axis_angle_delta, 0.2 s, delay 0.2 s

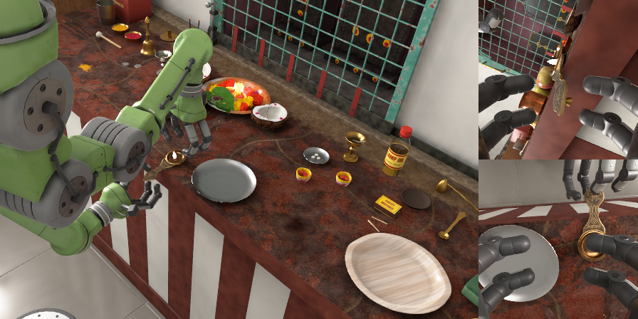R 516 -20 102, -9 0 -100, 4 100 -1, 48, tips 18 -32 131, 18 32 131, -18 32 131, -18 -32 131. L 468 44 -6, 99 9 14, 17 -34 -93, 42, tips 18 29 131, 18 -29 131, -18 -29 130, -18 29 130. Camera -97 -704 832, 60 49 -64, 69 -72 10

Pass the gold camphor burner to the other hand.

right position: 0.9 6.1 -0.2; rotation: 0.22 0.77 -0.60 2.1; gripper: 4.8; thumb: 0.0 0.0 0.0; index: 0.0 0.0 0.1; middle: 0.0 0.0 0.1; ring: 0.0 0.0 0.1
left position: 0.7 1.2 0.3; rotation: 0.96 0.02 0.28 20.5; gripper: 2.9; thumb: 0.0 -0.6 0.0; index: 0.0 0.8 0.0; middle: 0.0 1.0 0.0; ring: 0.0 -1.0 0.0
